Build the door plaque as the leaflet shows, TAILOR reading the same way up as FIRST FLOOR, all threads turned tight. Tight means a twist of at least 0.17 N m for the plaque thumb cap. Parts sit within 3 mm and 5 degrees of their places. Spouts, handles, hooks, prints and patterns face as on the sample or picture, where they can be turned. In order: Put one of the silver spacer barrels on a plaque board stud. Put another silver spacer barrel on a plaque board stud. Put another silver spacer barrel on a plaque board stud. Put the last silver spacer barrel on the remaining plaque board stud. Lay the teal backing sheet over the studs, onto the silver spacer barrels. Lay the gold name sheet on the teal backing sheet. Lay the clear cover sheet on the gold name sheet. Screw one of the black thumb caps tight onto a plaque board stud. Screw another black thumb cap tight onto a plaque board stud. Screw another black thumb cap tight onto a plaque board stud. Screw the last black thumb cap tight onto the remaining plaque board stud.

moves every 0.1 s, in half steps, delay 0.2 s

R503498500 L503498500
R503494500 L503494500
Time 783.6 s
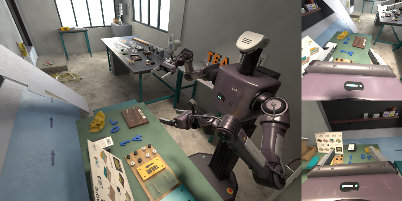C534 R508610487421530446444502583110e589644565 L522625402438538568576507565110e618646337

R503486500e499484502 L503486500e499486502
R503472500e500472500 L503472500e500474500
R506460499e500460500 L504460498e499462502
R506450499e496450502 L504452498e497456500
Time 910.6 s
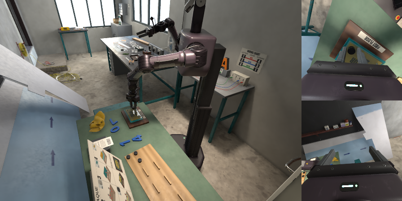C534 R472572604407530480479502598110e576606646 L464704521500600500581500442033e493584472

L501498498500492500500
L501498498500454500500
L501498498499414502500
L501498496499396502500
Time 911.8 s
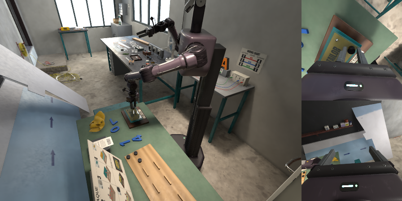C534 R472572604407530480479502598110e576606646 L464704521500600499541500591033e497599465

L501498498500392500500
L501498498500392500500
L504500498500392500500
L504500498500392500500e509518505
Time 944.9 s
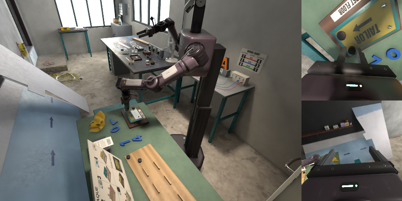C534 R472572604407530480479502598110e576606646 L452703515501600500498500400033e507617467

L501498498502392501500
L504498498500400500500e521524512
L504500498500438500500
L503500497500478500500
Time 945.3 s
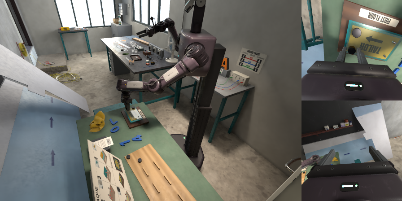C534 R472572604407530480479502598110e576606646 L451703515500600500571500430033e511622469

hold
L501498498500500500481
hold
hold
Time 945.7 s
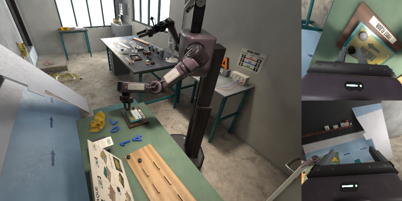C534 R472572604407530480479502598110e576606646 L452703515501600500583499444033e512623469

hold
L504498498
hold
hold
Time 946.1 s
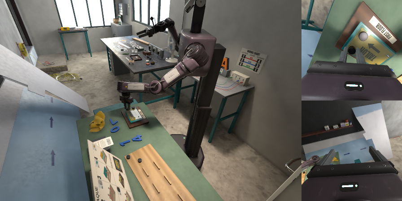C534 R472572604407530480479502598110e576606646 L452703515501600500583499444024e512623469

hold
L504498498502546501500e500500503
L503498500502592501500
L503498500500608500500
L503498500500610500500
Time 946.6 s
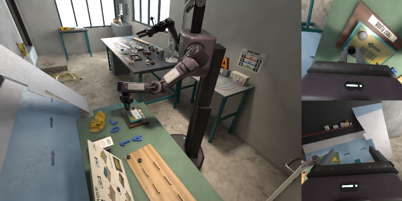C534 R472572604407530480479502598110e576606646 L452703515500600500568500427024e512622469

L503498500500610500500
L503498500500610500500
L503498500501610498500
L503498500500610500500
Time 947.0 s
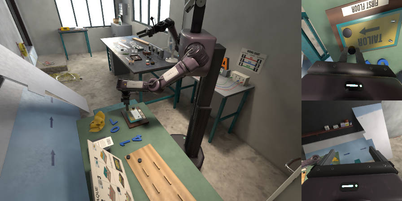C534 R472572604407530480479502598110e576606646 L452703515500600499492499400024e508618468

L503498500500608500500e482474500
L503498500501608498500
L503498500500608500500
L504498501502610501500
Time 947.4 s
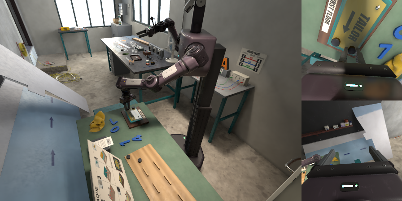C534 R472572604407530480479502598110e576606646 L452703515500600499421500439024e504613467

L506498499501610498500
L506498499501608498500
L506498499500608500500
L506498499500610500500
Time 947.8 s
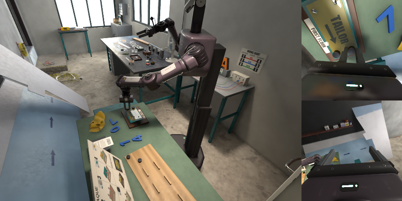C534 R472572604407530480479502598110e576606646 L452703515500600500401500517024e502609466

L506498499500610500500
L506498499500610500500
L504498498501610498500
L504498498501610498500
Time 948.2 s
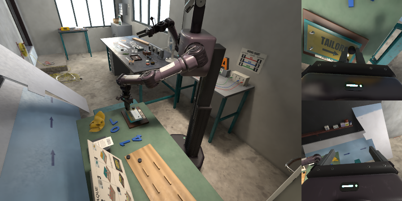C534 R472572604407530480479502598110e576606646 L452703515500600500446500584024e500605466

L504500498500608500500
L504500498500608500500
L504500498500610500500
L504500498500610500500
